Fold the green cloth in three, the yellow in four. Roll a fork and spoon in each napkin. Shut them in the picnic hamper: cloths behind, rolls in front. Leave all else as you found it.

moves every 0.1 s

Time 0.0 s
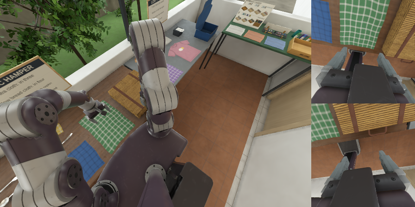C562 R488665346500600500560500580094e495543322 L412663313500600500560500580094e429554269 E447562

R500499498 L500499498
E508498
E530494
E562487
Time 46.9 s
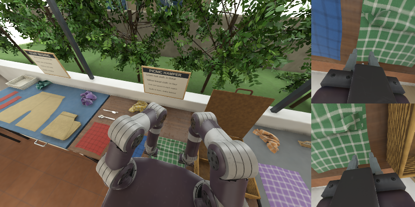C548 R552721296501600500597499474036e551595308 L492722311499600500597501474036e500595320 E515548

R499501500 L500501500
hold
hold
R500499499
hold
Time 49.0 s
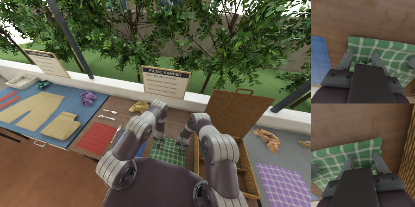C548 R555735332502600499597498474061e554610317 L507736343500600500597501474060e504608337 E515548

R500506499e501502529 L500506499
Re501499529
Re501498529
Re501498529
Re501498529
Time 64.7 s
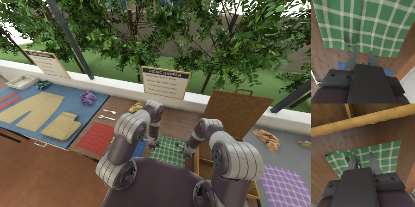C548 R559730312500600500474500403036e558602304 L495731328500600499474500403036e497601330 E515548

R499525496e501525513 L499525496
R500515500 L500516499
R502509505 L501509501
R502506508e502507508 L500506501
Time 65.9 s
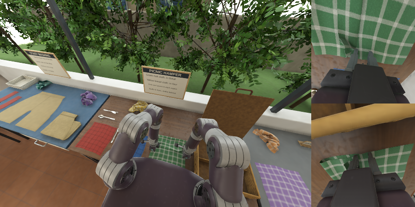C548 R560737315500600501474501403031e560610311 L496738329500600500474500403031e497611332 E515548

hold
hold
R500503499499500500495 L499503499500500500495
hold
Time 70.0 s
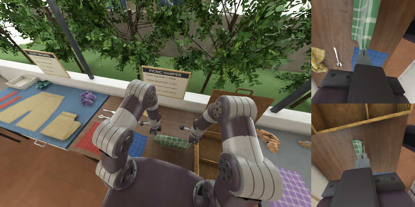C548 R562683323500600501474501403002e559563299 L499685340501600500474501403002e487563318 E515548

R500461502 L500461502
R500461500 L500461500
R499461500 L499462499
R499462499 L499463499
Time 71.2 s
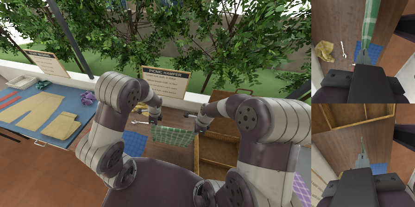C548 R562653324500600500474500403002e557544279 L499654340500600500474500403002e477544300 E515548

hold
hold
R499499498
hold
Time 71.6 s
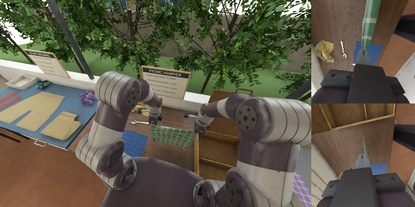C548 R562653324500600500474500403002e557544279 L499654340500600500474500404002e477544300 E515548

hold
hold
hold
hold
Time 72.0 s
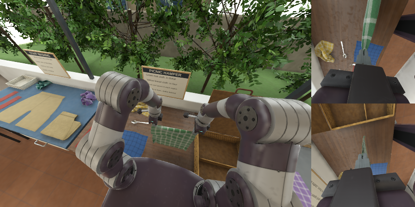C548 R562653324500600500474500403002e557544279 L499654340500600500474500404002e477544300 E515548

hold
hold
hold
hold
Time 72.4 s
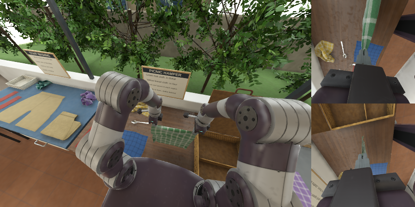C548 R562653324500600500474500403002e557544279 L499654340500600500474500404002e477544300 E515548

hold
hold
hold
hold
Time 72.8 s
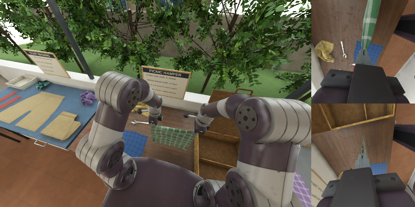C548 R562653324500600500474500403002e557544279 L499654340500600500474500404002e477544300 E515548

hold
R500502498 L499502498
R500506497 L499506497
R499512496 L499511497
R499516496 L499515497
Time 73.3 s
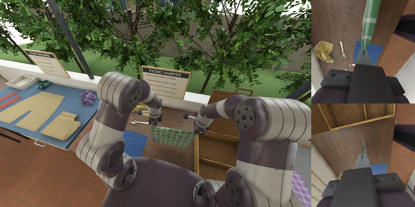C548 R562656323500600500474500403002e557545280 L499657340500600500474500403002e478545301 E515548

R500519497 L499519497
R500522499 L500523499
R502524505 L501524505
R503524511500500499500 L503523511
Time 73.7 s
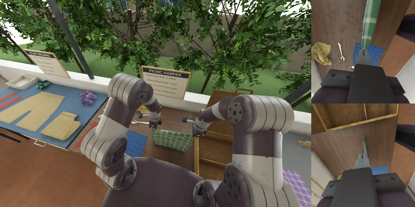C548 R562665324499600500474500403002e558550287 L499667340500600500474500404002e482550307 E515548

R504522516 L504522516
R505521518 L505521519
R506521519 L505520520
R505520518 L505520519
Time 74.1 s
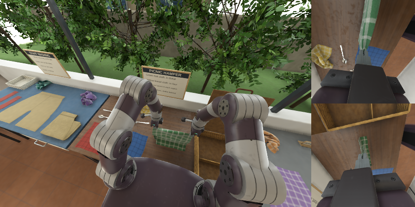C548 R564675331500600499474499403002e560558297 L501676348500600500474500403002e485558316 E515548

R505520518 L505519519
R506519519 L505519519
R506519520 L505518520
R505518520 L505518520
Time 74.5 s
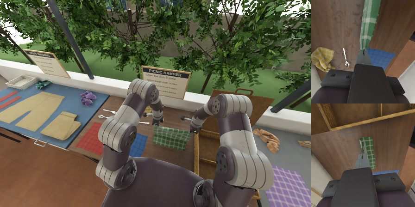C548 R567683340500600499474499403002e561567305 L503685356500600500474500403002e488567324 E515548

R505518520 L505518521
R505518520 L505518521
R505518520 L506518520
R506518520 L506517520
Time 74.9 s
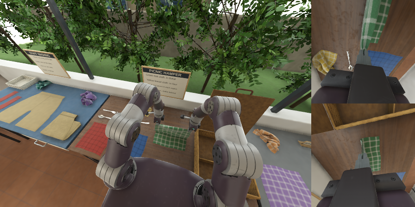C548 R569692349500600499474499403002e563576312 L506693365500600500474500403002e490576331 E515548

R506517519501500500500 L505517520
R505516518 L505516519
R504513516 L504513516
R503510513 L503510513
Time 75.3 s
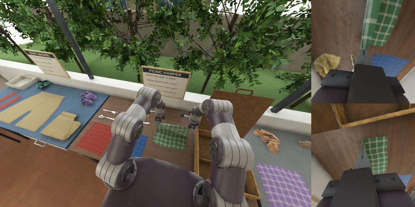C548 R571699357500600499474499403002e564585316 L508700373500600500474500403002e491585335 E515548

R502507509 L502506509
R502504505 L501504505
R501501501 L500502502
R500499500
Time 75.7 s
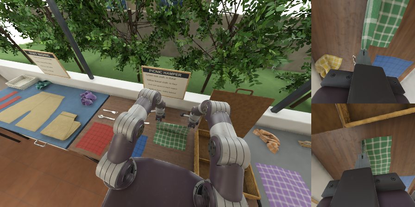C548 R572701360500600500474500403002e565589318 L508703376500600500474500404002e492589337 E515548

hold
hold
hold
hold
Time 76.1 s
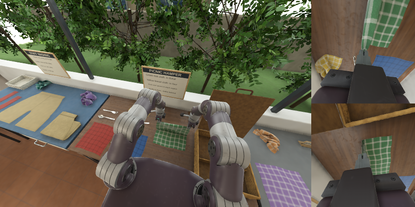C548 R572701360500600500474500403002e565589318 L508703376500600500474500403002e492589337 E515548

L500498499
R500499498
hold
hold
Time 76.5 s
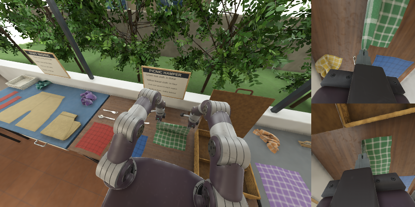C548 R572701360500600500474500403002e565589318 L509702376500600500474500403002e492589337 E515548

hold
hold
hold
hold
R499499497501500500500 L499499497
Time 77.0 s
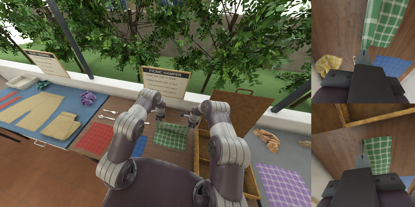C548 R572701360500600500474500403002e565589318 L509702376500600500474500403002e492589337 E515548

R498500494502500500500 L498500494502500499500
R496502491503500499500 L496502491503500499500
R495504488504500499500 L494504487504500498500
R494506485506500499500 L494506485505500497500
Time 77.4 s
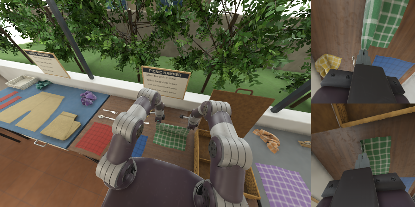C548 R571702356501600504474504403002e564587316 L507703373502600504474504404002e491587336 E515548

R494508483508500499500 L494509483507500497500
R495510483509500498500 L495512482508500496500
R496513483510500498500 L495513482510500495500
R496515483511500498500 L495515483511500495500
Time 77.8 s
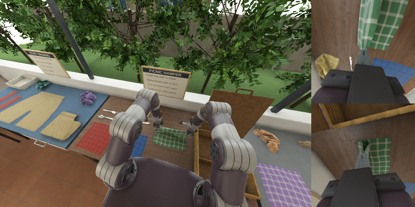C548 R568707350502599517475517405002e563587314 L505708366507599515474517405002e491586333 E515548

R497515483512500498500 L496515484511500495500
R497515483513500498500 L496516484511500494500e502514501
R497515484514500497500 L496516484512500494500
R497516485515501497500 L496516485513500494500
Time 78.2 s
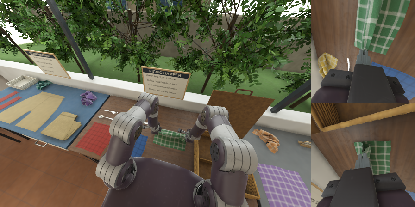C548 R567715344505594534475534409002e562593313 L503716360515594531476534409002e491593333 E515548

R497517485515501497500 L496516486514500494500
R497516485515500497500 L497516486515500494500
R498516486515500496500 L497517486515499495500
R498516486516501495500 L496517486516499496500
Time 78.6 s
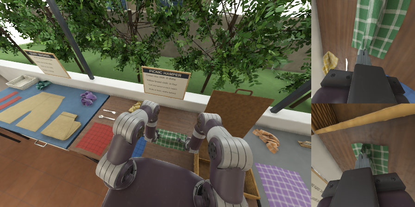C548 R565722338509584553477553419002e561605312 L502723354522584549480553418002e493605331 E515548

R497516486516501494500 L496517486516499497500
R497515487515501494500 L496516488516498498500
R497515488514501494500 L497515489515498499500
R498513490512501494500 L497513491513498500500
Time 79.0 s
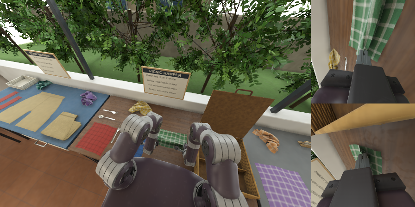C548 R564729333515571569480571432002e555622309 L501730350523571567483571431002e497622325 E515548

R499511491509501494500 L498511492511498501500
R499507494506501496500 L498508494508498501500
R499504496504501497500 L498505495505499500500
R500502497 L499502498503500500500
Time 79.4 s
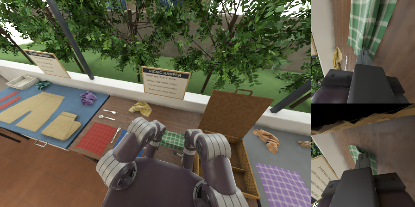C548 R563733331520562576484578440002e550631307 L500734347521562575484578440002e501632319 E515548

hold
R500499499501500500500
hold
hold
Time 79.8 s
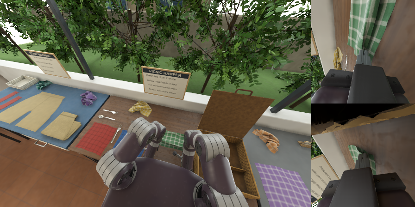C548 R563733331520561576484579441002e550632306 L500734347521561576484579441002e501633318 E515548

R501496502499500501500 L500496501498500500500
R501492505497500501500 L501492503497500500500
R502488508495500502500 L501487507495500500500
R503484510494500503500 L502484509493500500500
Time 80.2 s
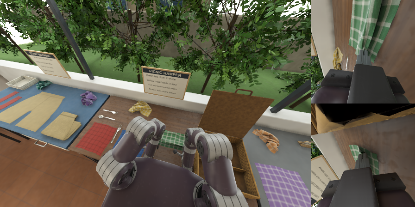C548 R564730333519565574483576437002e552627308 L500731349521565573484576437002e500627321 E515548

R503480513492500504500 L503480512491501500500
R504477515490499505500 L504477515490502501500
R504475517489499505500 L504475517489502501500
R504475518489499505500 L505474517488501501500
